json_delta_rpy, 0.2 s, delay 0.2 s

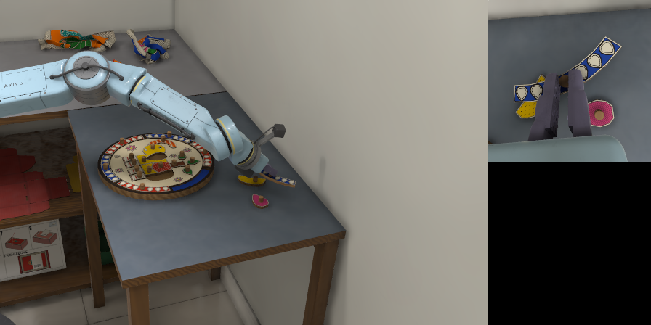R 844 -219 70, 74 14 -66, 18 -98 0, 10. Base. Camera 292 -1278 831, 35 77 -53, 92 -38 6

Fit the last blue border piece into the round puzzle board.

{"arm": {"position": {"x": -13.7, "y": 6.4, "z": -0.2}, "rotation": {"roll": 0.0, "pitch": -0.2, "yaw": 8.2}, "grip": 0.00}}
